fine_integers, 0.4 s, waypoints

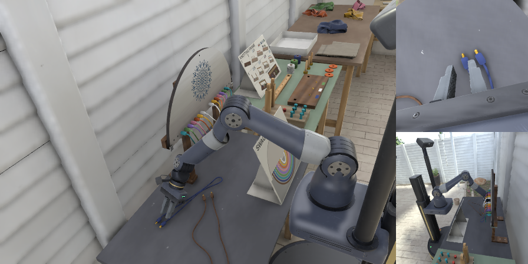R 637 251 60, 17 57 -80, 95 -31 -1, 23. Base. Camera 28 868 1040, 45 -69 -57, -87 -48 -10
63733,25093,5964,-21584,-15653,-7045,2277,0,0,0

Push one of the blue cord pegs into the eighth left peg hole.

64476,26443,1681,-22155,-15010,-7354,2277,14,-4,3
